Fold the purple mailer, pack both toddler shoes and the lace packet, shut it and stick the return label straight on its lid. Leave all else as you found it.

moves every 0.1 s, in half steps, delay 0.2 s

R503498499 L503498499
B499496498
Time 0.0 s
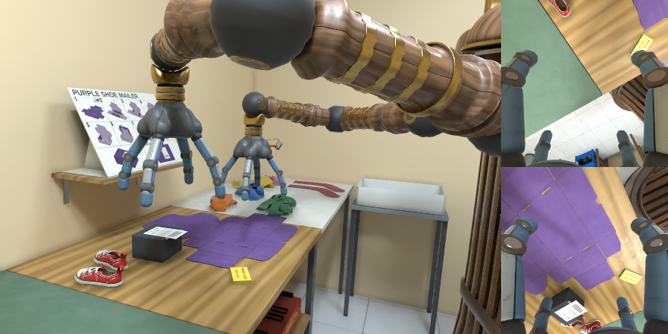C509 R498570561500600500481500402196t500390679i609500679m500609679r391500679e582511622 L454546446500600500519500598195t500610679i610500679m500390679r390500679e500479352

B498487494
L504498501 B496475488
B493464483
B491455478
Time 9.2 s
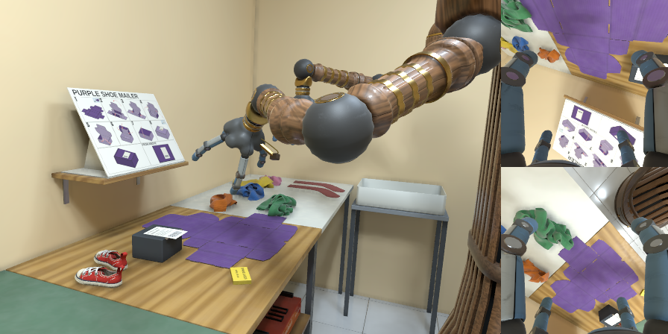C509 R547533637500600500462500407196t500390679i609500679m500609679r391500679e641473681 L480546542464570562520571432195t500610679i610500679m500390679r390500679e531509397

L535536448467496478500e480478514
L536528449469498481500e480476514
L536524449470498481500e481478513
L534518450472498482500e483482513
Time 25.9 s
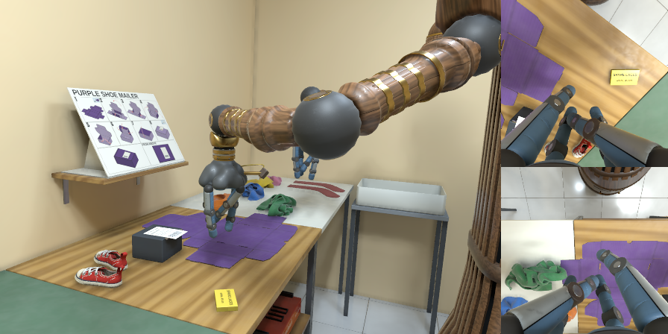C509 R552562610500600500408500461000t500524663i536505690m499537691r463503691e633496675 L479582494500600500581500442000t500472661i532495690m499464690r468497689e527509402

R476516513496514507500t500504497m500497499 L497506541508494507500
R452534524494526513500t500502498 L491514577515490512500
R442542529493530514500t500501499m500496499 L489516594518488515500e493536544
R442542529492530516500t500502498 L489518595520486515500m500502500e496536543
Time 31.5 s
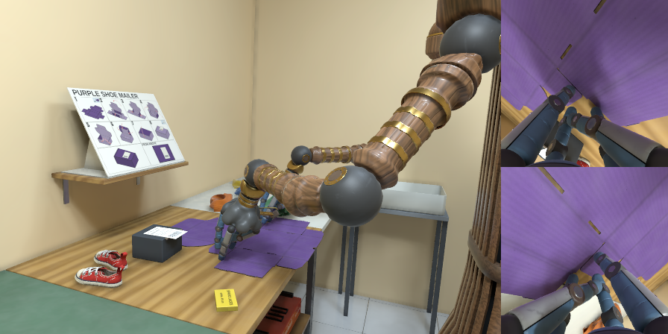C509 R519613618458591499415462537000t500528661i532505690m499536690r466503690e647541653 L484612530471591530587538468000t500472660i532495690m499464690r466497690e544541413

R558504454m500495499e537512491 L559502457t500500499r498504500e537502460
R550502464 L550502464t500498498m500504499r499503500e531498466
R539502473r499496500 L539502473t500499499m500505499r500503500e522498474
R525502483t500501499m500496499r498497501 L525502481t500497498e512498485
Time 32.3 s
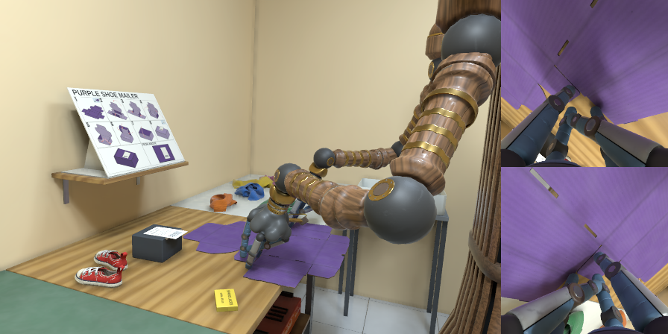C509 R538613604459591498415462537000t500527661i532505690m499535690r467503690e661545650 L503613516472591530587538468000t500472660i532495690m499464690r468498689e558542398

R507490511498498499500m500499500r500497500 L497484501499498496500t500500499m500501500r500502501
R516464529499494497500 L488454504501496492500r499502501
R518456523502486494500r500501500 L481442506499492485500r500499500
R514474490505476491500r500503500 L481456506498488474500t500499499r501497499
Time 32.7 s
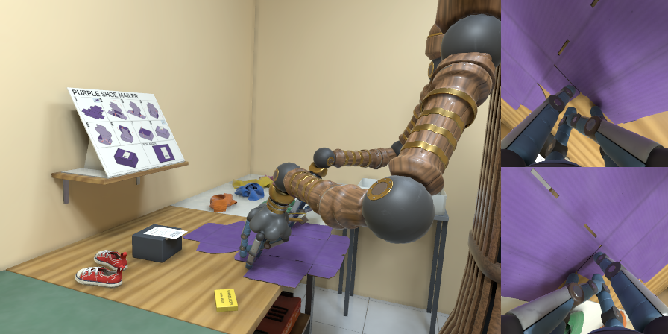C509 R538612604459591498415463537000t500527661i532505690m499535690r467501690e661545651 L502612516473592529588536468000t500472660i532495690m499463690r467499690e557541398

R510492465508470488500m500497499 L479470506498486468500t500498499
R510498457508466488500 L478474503496486467500m500503500
R512498453506466487500 L478476501496486467500e452478536
R512498453506466487500 L480476502496486467500t500499499m500504499
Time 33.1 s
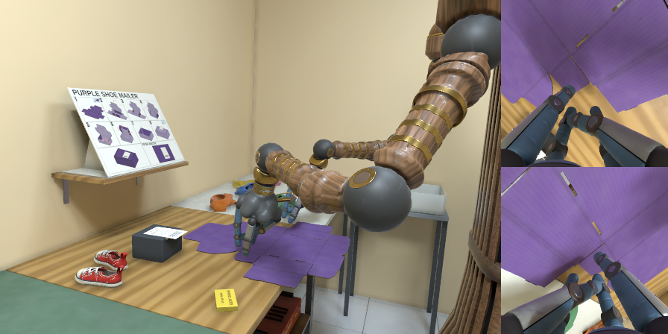C509 R541606604466594495408467521000t500527661i532505690m499536690r467503690e657537657 L498602518487596527595519476000t500473660i532495690m499464690r469497689e549538403

R512498453508466488500m500498500 L480476502496486469500t500499499
R512498453508466488500 L480476502498486470500m500504499
R512498453506468487500 L478478501498486468500t500497498m500504499
R510498457506468487500 L479480499496484467500
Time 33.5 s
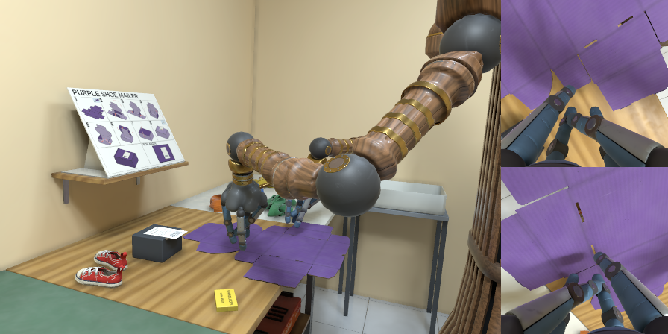C509 R544606594476597493403476494000t500527661i532505690m499535690r468503690e644532660 L494597518509597523599494487000t500472660i532495690m499464690r468496689e539534411

R510498457506466487500m500496499e427474496 L479480499496484467500t500499499m500503499
R511498455508466488500 L479480499498486470500
R511498455508466488500 L479482499498486470500m500502500
R510496457506466487500 L481484500496486467500t500499499e467478541
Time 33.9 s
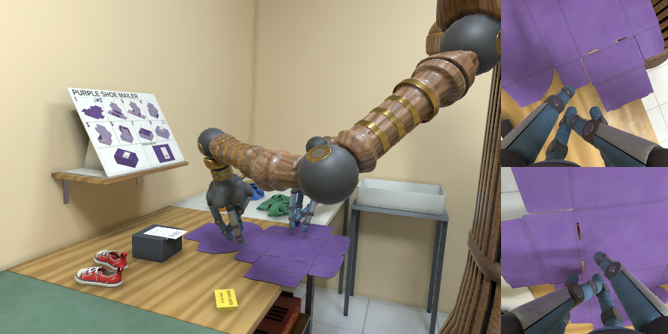C509 R547606582488599495408487464000t500527661i532505690m499535690r468503690e626525659 L489591518533591524594466500000t500472660i532495690m499464690r468496689e530530420

R509500456506470487500 L481484500496486467500t500500499m500501500e468476544
R507506454506476489500m500498500 L479484499498486470500m500504499
R505514453504484493500 L482486498498484470500
R502526452501492498500m500497500 L484488499496484469500t500498498
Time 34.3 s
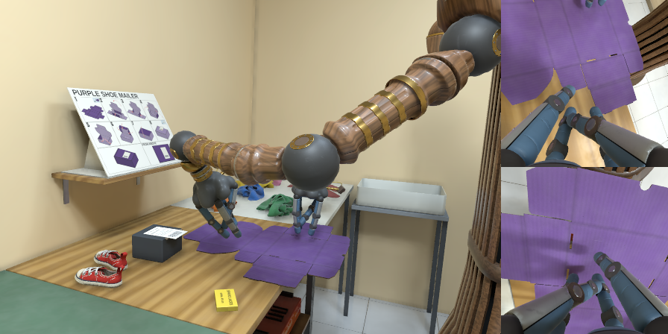C509 R549606574497600498417497444000t500527661i532505690m499535690r468503690e615523656 L485588518550582527584446509000t500472660i532495690m499463691r468496689e525527427

R500532462m500496499 L482490502496486469500t500497498
R501530484 L484490505496486469500
R504522495502500507500t500501499m500497499 L485492506500484470500
R509510499507500517500m500498499 L486492504504480476500t500501501m500502499
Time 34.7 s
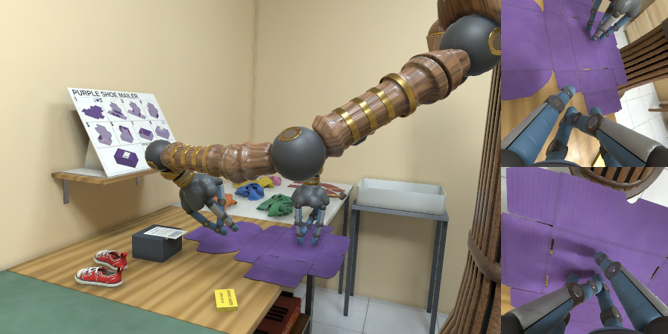C509 R549611564501600500422500438000t500527661i532505690m499536691r468503690e607526649 L481585518566568532566427520000t500472660i532495690m499464690r468496689e521524437

R513510498511500525500i502501500m500498499r501501500 L484492503508476482500t500500499
R514510496513500530500t500500499i502500500e508506501 L484494503512472485500m500501500
R513512498516502533500t500500499i502500500r501501500 L486494504513470487500t500500499m500499500
R511512498516502535500t500504496m500501500r499501500 L485496506515470488500t500499499
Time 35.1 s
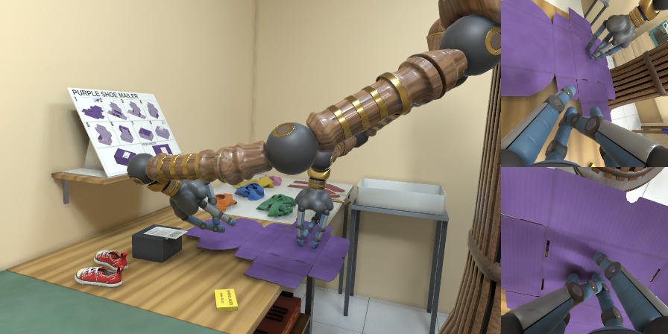C509 R550613563489599504422494437000t500527661i531505690m499535690r467503690e609527649 L477583519572553544547415526000t500472660i532495690m499464690r468496689e519523444

R511512498514500534500t500504497r498501500 L487498508515470488500t500498499m500502500
R511512499514500534500 L489498509515470486500m500505500e521528482
R508512501516500535500m500496500r501501499 L489500509515470486500e525528481
R508514501516500535500t500501499r503500499 L489500509515468488500m500504499
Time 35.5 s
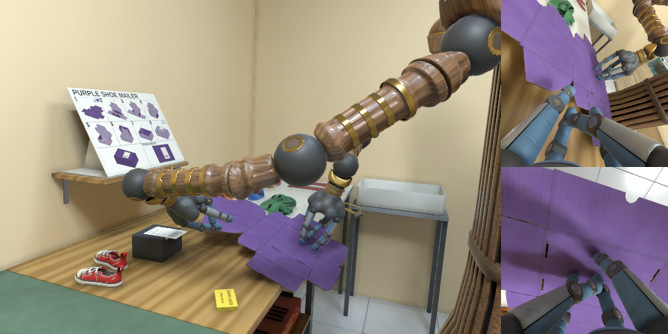C509 R552613562465593514425481436000t500528659i531505689m499536690r466503690e611530649 L473582521564540565532409525000t500472659i532495690m499463690r468496689e523529440

R508514501514502534500i503500501m500495500 L490502509517468489500t500499499m500504499
R506514502516502535500t500501499i503500501 L490502509517470489500
R504512501512500527500t500501499i504500501m501495499 L492502512515470486500m500504499
R499508504506500513500t500500499r499500500 L492502512515468486500
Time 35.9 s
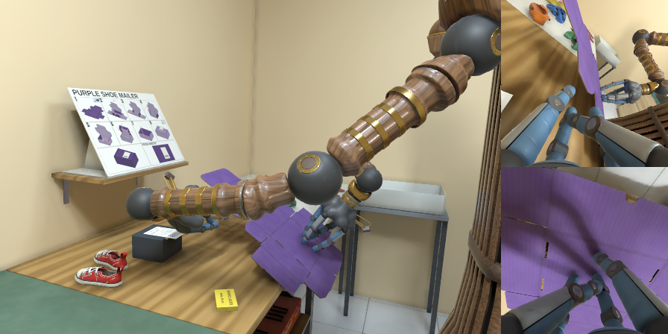C509 R554614561443579522432469434000t500528660i531505689m499536690r468504689e612535645 L470582524550526583517404520000t500472660i532495690m499464690r468496689e531538435

Rt500500499 L502502526513478492500
Ri505500501m501495498r499500500 L518498553510498497500m500503499
R496504505502502501500t500501499m501494498r500500501 L529498575506510500500e481494542
Ri505501501r501500500 L530500580506512502500m500502500
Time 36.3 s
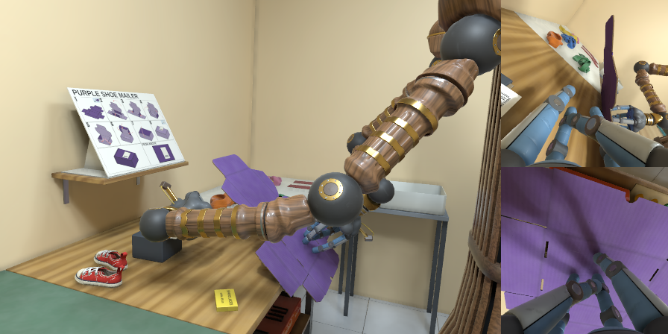C509 R554615561433570525436464432000t500526661i531505689m499535690r469504689e612537643 L467582528534513593505401512000t500472660i532495690m499464690r468496689e541547434

Rm500497499r499500500 L531498576506512502500
Ri506501502m500501500r498500500 L534498575505514504500m500501500
L539496560505510504500m500504499
Rm500502500r498499501 L548494533502504501500
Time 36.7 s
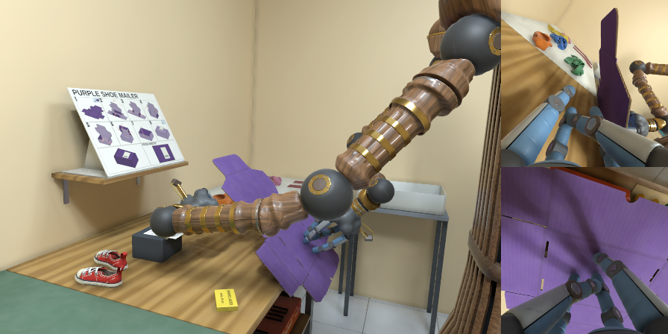C509 R554615561434570526436464432000t500526661i531505689m499533689r469504689e612538642 L474582545542508590506400506000t500472660i532495690m499463691r468496689e537546444

Ri504501501m500502500 L541494510
Rt500501499i501500500m500502501 L519496500m500503499
Rm500503501r497499501 L504498499m500502499
Rt500503498m500496500r496499501 Lt500500499
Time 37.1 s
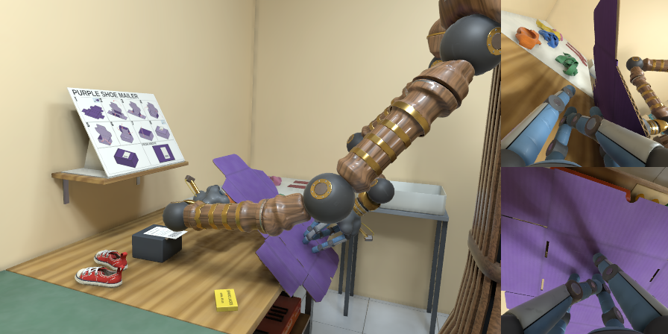C509 R555615561434570526436464432000t500527660i530505690m499536689r470504689e612538642 L483581553546507588508400504000t500472660i532495690m499464690r468496689e541550446

Rt500501500i506501501m501498500r495499501
R494504506t500501499i507501501m501497500 Lt500502502m500506499
Rt500500499i510501501m501496499 Lt500504504
Rt500500499m501494499r495499501 Lt500497498
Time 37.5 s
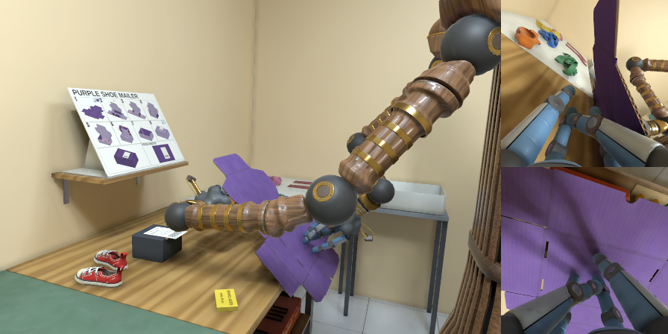C509 R555615561434570526436464432000t500528660i530505689m499536690r469504690e612538642 L483581553546507588508400504000t500472659i532495690m499465690r468496689e541550446

Rt500501499i510501502 L502498501m500502500
Ri507501501m501493498 Lt500495495
Ri506501501 Lt500500499m500501500
Rt500501499i507501501m501493498 Lt500500499
Ri506501501m500498499 L504498499t500498498m500503499
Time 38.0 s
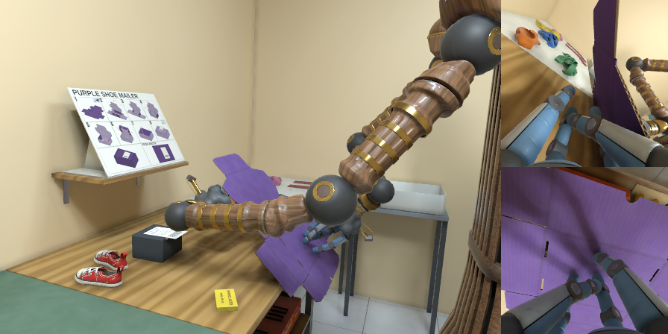C509 R554615561433570526436464432000t500527661i531505689m499535690r468503690e612538642 L483581553546507588508400504000t500472660i532495690m499464690r468496689e541550446

Ri507501502 L510496497t500496497
Rm500499499r495499500 L514494496499502502500e501502490
R494502506498502493500i508501502m500499499 L509492499499504504500m500501500e491492495
R491502508494502485500i506501502r496499500 L503492503497506508500t500501501
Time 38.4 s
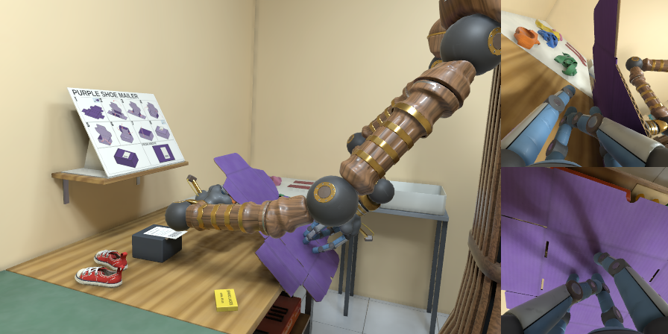C509 R554615561434570526436464432000t500527660i532505688m499534689r468503690e612538642 L484580553546507588508400504000t500473660i532495690m499465690r468496689e542551445

R489502507491500482500m500497499r498498500 L501492504499508510500t500500499
R489502507491500482500m500498500r494499501 L501490504498510512500t500500499m500502500
R489504507491500482500i508501502 L503490503496508511500t500500499m500502499
R489506507492500480500t500501499r493499502 L506492502495508509500t500498499m500503499r500502501
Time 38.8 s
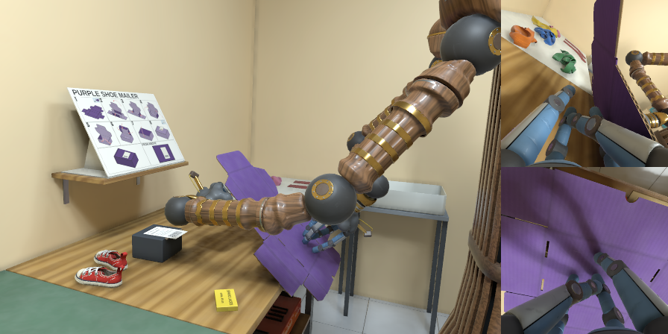C509 R554614561441577523432469434000t500528660i532505690m499534689r468504689e612535645 L485579553551511586514401504000t500473660i532495690m499464690r468495689e539548445

R489506509491500478500m500496499r492499502e495480515 L507500504493508508500t500498499m500503499
R486508510489500475500i502500500m501496499 L506510508491508508500
R486508510488500475500m501495499r494499502 L508514509489510507500r503503499
R486510510488502473500i499500500 L508514507487510508500r506503498
